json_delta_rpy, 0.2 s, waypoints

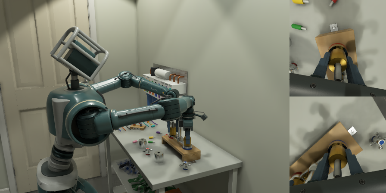R 560 -93 896, 1 0 -100, -46 -89 0, 36. L 559 67 896, 0 0 -100, 91 -41 0, 36. Base. Camera -88 -1172 1444, 35 91 -24, 93 -37 -3

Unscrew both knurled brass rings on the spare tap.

{"right": {"position": {"x": -0.7, "y": -0.6, "z": 0.0}, "rotation": {"roll": -0.2, "pitch": 0.5, "yaw": 29.0}, "grip": 0.00}, "left": {"position": {"x": -0.9, "y": -0.6, "z": -0.1}, "rotation": {"roll": 0.0, "pitch": 0.0, "yaw": 29.0}, "grip": 0.00}, "base": {"forward": -0.1, "left": 0.2, "turn_left": 0.0}}
